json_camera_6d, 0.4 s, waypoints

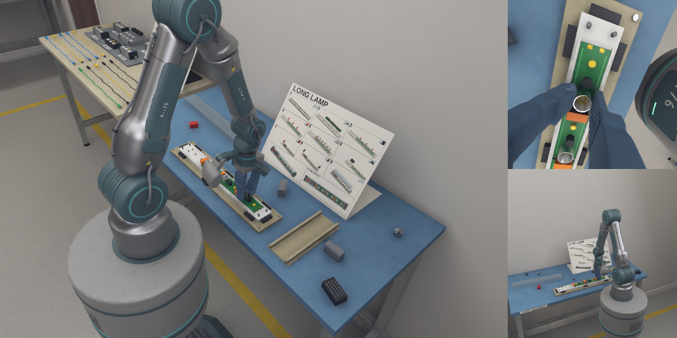R -39 83 1162, -9 81 58, -77 31 -56, 23. Base. Camera 853, 1 -77 -64
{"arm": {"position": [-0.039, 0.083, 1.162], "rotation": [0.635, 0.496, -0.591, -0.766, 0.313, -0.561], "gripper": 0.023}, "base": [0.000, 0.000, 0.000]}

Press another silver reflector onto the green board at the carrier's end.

{"arm": {"position": [-0.038, 0.088, 1.167], "rotation": [0.636, 0.496, -0.592, -0.766, 0.313, -0.561], "gripper": 0.000}, "base": [0.000, 0.000, 0.000]}
